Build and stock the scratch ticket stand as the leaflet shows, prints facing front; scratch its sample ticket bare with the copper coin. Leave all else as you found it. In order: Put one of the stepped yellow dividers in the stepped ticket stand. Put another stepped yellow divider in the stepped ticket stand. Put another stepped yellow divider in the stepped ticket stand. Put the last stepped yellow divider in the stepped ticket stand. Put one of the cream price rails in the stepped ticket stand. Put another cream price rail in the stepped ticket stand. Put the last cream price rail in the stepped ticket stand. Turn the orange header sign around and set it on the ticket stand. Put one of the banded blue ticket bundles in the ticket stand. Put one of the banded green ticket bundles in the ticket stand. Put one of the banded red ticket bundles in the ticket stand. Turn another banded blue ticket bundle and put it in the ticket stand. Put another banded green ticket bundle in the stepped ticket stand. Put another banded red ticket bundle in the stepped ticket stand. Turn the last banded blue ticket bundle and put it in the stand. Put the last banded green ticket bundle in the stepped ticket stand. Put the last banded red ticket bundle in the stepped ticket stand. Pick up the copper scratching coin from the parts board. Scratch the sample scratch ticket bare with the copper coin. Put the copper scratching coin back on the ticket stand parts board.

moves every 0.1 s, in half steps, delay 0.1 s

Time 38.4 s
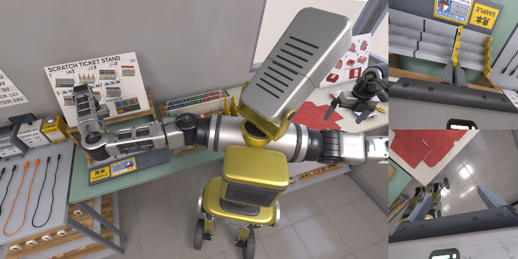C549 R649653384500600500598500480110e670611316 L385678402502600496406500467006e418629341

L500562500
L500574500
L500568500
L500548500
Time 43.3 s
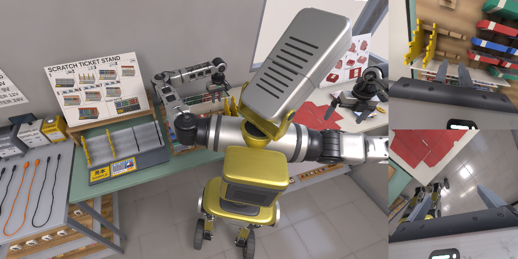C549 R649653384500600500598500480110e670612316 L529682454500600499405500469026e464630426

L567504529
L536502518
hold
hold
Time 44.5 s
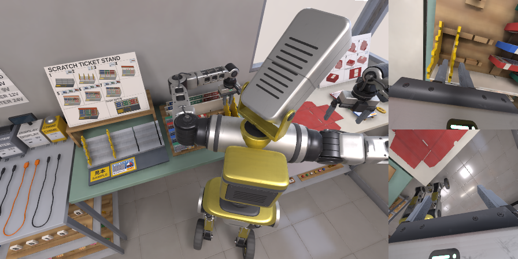C549 R649653384500600500598500480110e670612316 L544695461501600500405501470026e478637429

L500520500
hold
hold
L500498500500500500474
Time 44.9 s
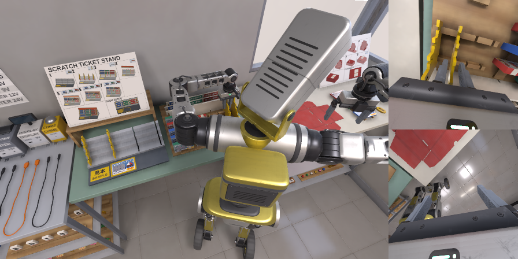C549 R649653384500600500598500480110e670612316 L544700461501600501405501470026e478639429

hold
hold
hold
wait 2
L498464499e495474501
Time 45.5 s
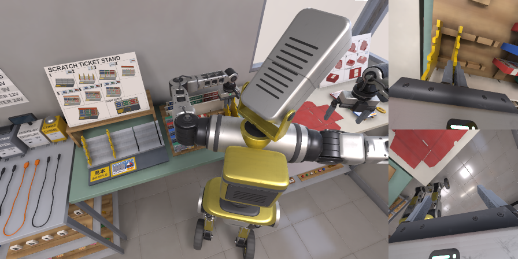C549 R649653384500600500598500480110e670612316 L544700461501600501405501470006e478639429

L492430498
L467422488
L440434475
L419454465
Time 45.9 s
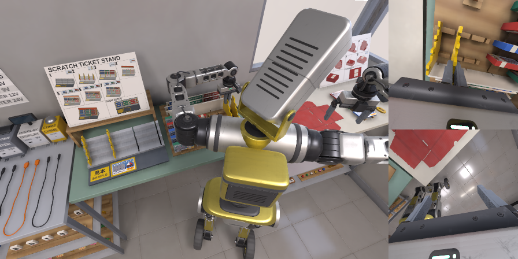C549 R649653384500600500598500480110e670612316 L541688459501600501405501470006e475633429

L406474458
L403484456
L402484458497498501500
L401484460
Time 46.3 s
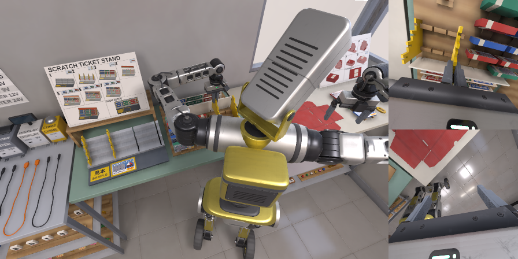C549 R649653384500600500598500480110e670612316 L519680450501600501405501470006e450630419

L400484457e416492434
L400484457497500501500e423488426
L402484458
L402484458498500499500
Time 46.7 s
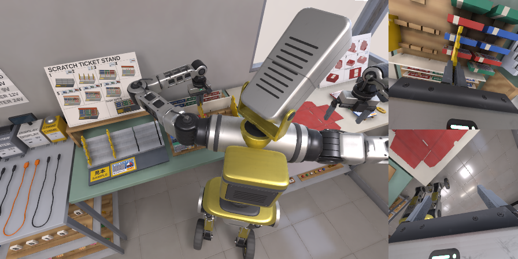C549 R649653384500600500598500480110e670612316 L500677442501600500405501469006e437629407

L402484458498498499500
L402484458
L401486460497500501500
L400488461497500501500
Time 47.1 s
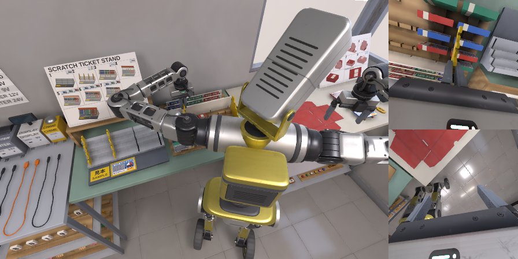C549 R649653384500600500598500480110e670612316 L479674433502600499405501468006e423629387

L400490461
L399492463497498501500
L399496468
L398498469e494506423
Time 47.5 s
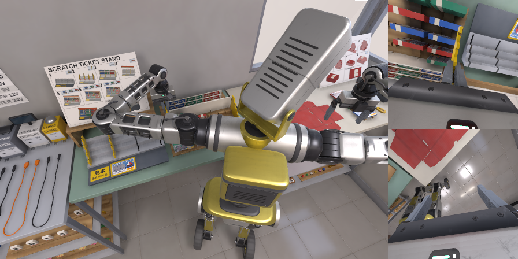C549 R649653384500600500598500480110e670612316 L457671425502600498405501468006e417629366

L395498470e498508430
L395500470e501506438
L397500471499498502500e502502448
L403500472497498501500e507504460
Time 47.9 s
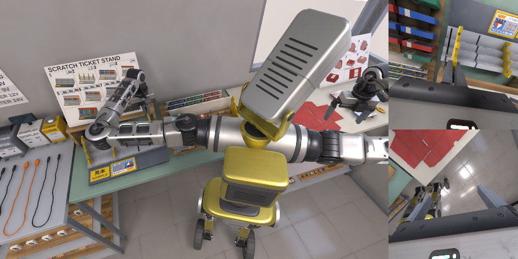C549 R649653384500600500598500480110e670612316 L434671418502600498405501468006e417630350

L412504473e505504471
L435512481
L459518488
L480514495
